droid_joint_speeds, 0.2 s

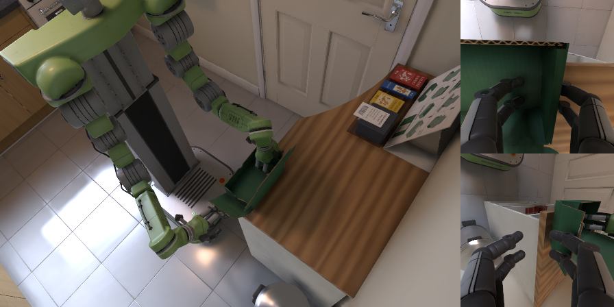R joints 19 -2 39 69 101 -142 -41, 503 -164 857, 7 68 -73, -8 73 68, 42, tips 18 -30 146, 18 28 146, -18 28 146, -18 -29 146. L joints -9 -8 50 67 126 134 48, 508 152 821, 7 7 -99, -1 100 7, 42, tips 19 29 147, 18 -29 146, -18 -29 146, -18 29 147. Torso joints 687. Base. Camera 903 -319 1962, -42 31 -85, 76 64 -14

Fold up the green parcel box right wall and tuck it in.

[-0.38, -0.16, 0.13, 0.21, -0.20, 0.22, 0.23, 0.67, 0.000, -0.001, 0.000, 0.000, 0.001, -0.002, 0.000, -0.001, -0.002, 0.000, 0.001, -0.002, 0.00, 0.00, 0.00, 0.00, 0.00, 0.00, 0.00, 0.47, 0.000, 0.000, 0.000, 0.000, 0.000, 0.000, 0.000, 0.000, 0.000, 0.000, 0.000, 0.000, 0.000, 0.000, 0.000, 0.00]
